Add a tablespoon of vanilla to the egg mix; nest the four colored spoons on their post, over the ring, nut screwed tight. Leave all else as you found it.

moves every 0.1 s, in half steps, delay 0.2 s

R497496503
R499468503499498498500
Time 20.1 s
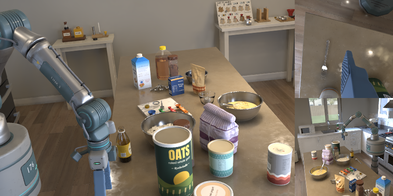C523 R454668472499600500501500600090e392545513

R499424503500496494500
R496392508501496491500
R490386514501496491500
R485394529501494491500
R476404545501494491500
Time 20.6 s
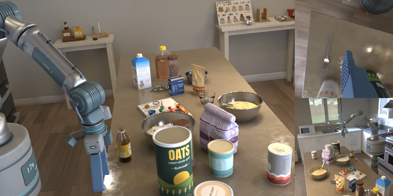C523 R454653473504600501499499600090e386538516

R466416564501494491500
R460424576503494490500
R455434582503494490500
R454442585501496491500
R451446588502496493500
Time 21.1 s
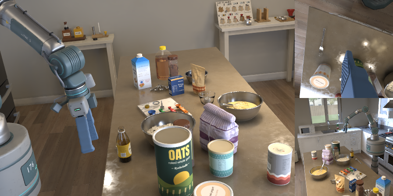C523 R447630487513599502493499600090e368524529

R452446590502494493500
R452448590504494492500
R452448590504496492500
R452448590502496493500
R452448590501494491500
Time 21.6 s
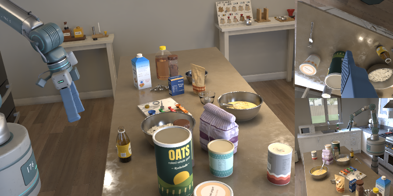C523 R434616510521598503489499599090e345515545

R452448590504494492500
R450446590504494492500
R452448590504494492500
R451448588504494492500
R451446588504494492500
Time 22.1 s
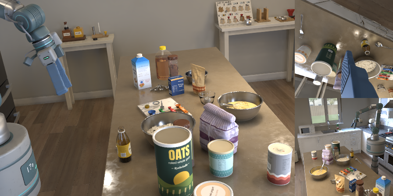C523 R422602534528596505484500599090e319515557

R452446590504494492500
R452446590502494493500
R451448588504494492500
R451448588504494492500
R452448590504494492500
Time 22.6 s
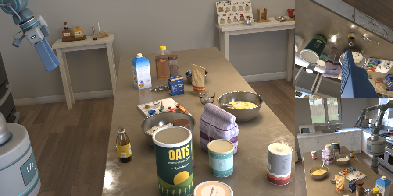C523 R409589557535593507480501598090e294521555

R464458566502496495500
R486480531
R499496509
hold
hold
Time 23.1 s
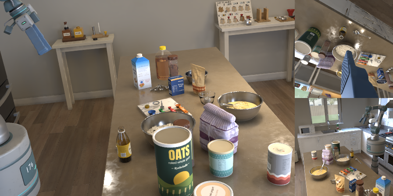C523 R401580572540591508477501597090e285526539

hold
hold
R501496502
hold
hold
R496498506500498500500
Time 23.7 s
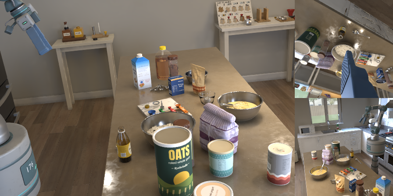C523 R401580572539591509477500597090e286526539

R486498539500486500500
R473498573502472499500
R464500589502464499500
R459500592500464500500
R452498590500464500500
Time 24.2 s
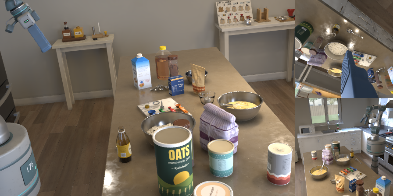C523 R398580582538591514464500593090e288526534

R448498585503464501500
R440498581503462501500
R440498575503466501500
R460498548503478501500
hold
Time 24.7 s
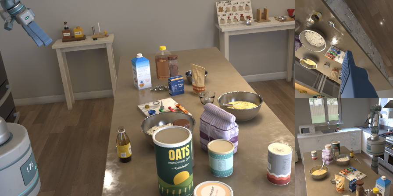C523 R385580605532591525436501577090e298525520

R497498503501498502500
hold
R498500501
R499508498e498508501
R499520498e498522501
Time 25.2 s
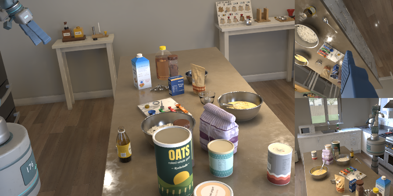C523 R381580609530591528431500573090e302525518

R498536501e498536501
R498546501e500542500
R500550500e500544500
R500546500e498544501
R500544500e500544500
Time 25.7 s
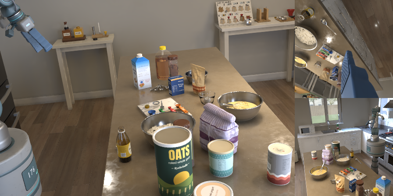C523 R381589609530591528431500573090e302531518

R498540501e500544500
R498542501e500544500
R498542501e500544500
R500540500e498544501
R500534500e498544501
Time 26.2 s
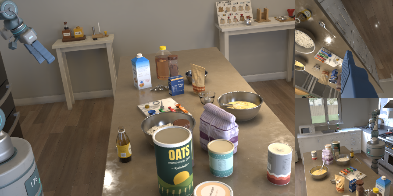C523 R381601609530591528431500573090e302543518

R500524500e500538500
hold
R498500501
hold
hold
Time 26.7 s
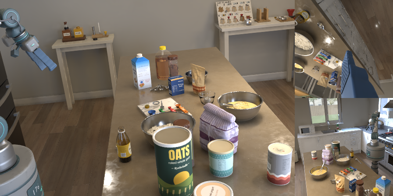C523 R382607609530591528431500573090e302552518

hold
B500501500
B501506500
B503515501
B506526502
B508536503
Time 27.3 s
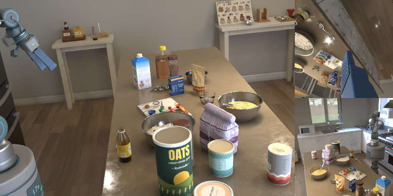C523 R381607609530591528431500573090e302552519

B510545503
B512553504
B513559504
B514564504
B515566505
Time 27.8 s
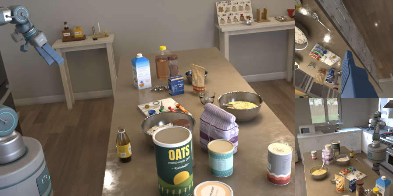C523 R386607630529591528431500572090e308552539

B515567505
B514567505
B514565504
B513560504
B512554504
